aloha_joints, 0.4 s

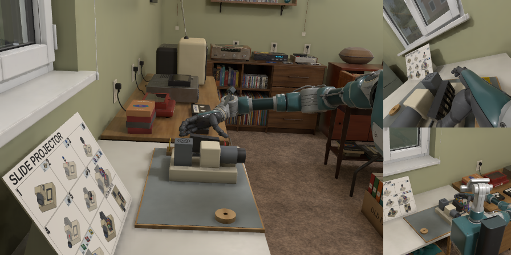R joints 49 60 -54 68 147 -55 -20, 599 -261 120, -12 88 -45, 98 19 12, 96, tips 15 -33 110, 21 126 110, 4 126 112, -13 127 108, -28 118 92. Torso joints 576. Camera 460 1011 555, 14 -94 -31, -99 -16 4
[0.850, 1.053, -0.934, 1.193, 2.567, -0.968, -0.353, 1.00, 0.015, -0.033, 0.110, 0.021, 0.126, 0.110, 0.004, 0.126, 0.112, -0.013, 0.127, 0.108, -0.028, 0.118, 0.092, 0.576]

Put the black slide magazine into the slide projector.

[0.751, 1.005, -0.822, 1.196, 2.481, -0.960, -0.346, 1.00, 0.015, -0.020, 0.118, 0.021, 0.106, 0.124, 0.004, 0.105, 0.125, -0.013, 0.106, 0.122, -0.028, 0.103, 0.103, 0.575]
